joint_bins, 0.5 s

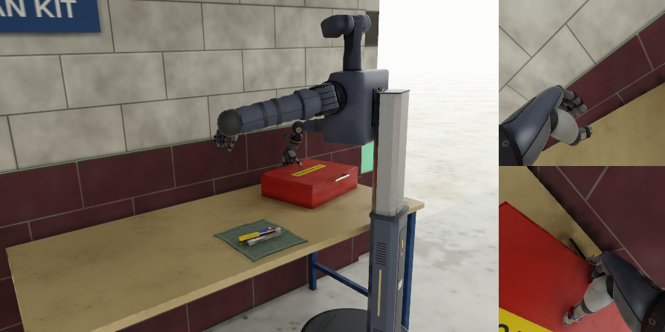R joints 34 51 -48 92 47 -72 40, 514 -324 121, -34 5 -94, 93 -13 -34, 75, tips 15 -12 123, 16 111 122, 6 44 74, -10 40 67, -22 39 60. L joints 75 54 -90 118 21 -51 72, 583 141 322, 37 -12 -92, -88 27 -39, 30, tips 15 -24 124, 21 -70 125, 4 -70 126, -13 -69 122, -27 -72 109. Torso joints 871. Base. Camera -570 1520 697, 58 -77 -25, -81 -59 -4

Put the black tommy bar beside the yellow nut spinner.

118 138 129 147 125 128 139 168 128 128 128 127 123 130 128 128 128 128 128 128 128 128 128 128 127 128 127 129 129 128 81 128 128 128 128 128 128 128 128 128 128 128 128 128 128 128 128 128 128 128
